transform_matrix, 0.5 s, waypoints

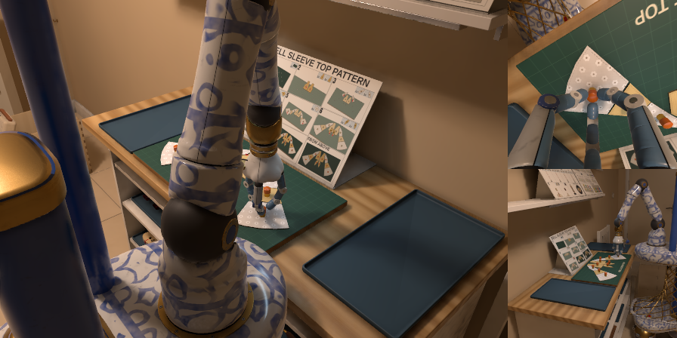R 344 178 51, 1 0 -100, 83 55 0, 16, tips 0 -16 146, 15 8 146, -13 8 146. Base. Camera -204 -431 693, 54 63 -55, 76 -65 0
matrix: -0.554 0.833 0.005 0.344 0.833 0.554 0.000 0.178 -0.003 0.004 -1.000 0.051; gripper: 0.016; thumb: 0.000 -0.016 0.146; index: 0.015 0.008 0.146; middle: -0.013 0.008 0.146
base: 0.000 0.000 0.000

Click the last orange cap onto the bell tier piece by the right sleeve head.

matrix: -0.554 0.833 0.004 0.343 0.833 0.554 0.000 0.155 -0.003 0.004 -1.000 0.115; gripper: 0.059; thumb: 0.000 -0.038 0.146; index: 0.033 0.019 0.146; middle: -0.033 0.019 0.146
